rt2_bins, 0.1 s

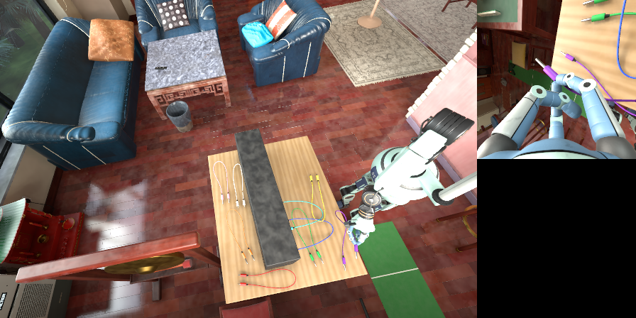R 445 326 161, 25 58 -78, -33 -70 -63, 12, tips 0 27 99, 7 4 146, -6 4 146. Base. Camera 918 402 1254, -2 -51 -86, -98 20 -9

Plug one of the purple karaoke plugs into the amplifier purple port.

0 121 117 141 130 127 122 224 128 128 128 128 128 128 128 128 128 128 128 128
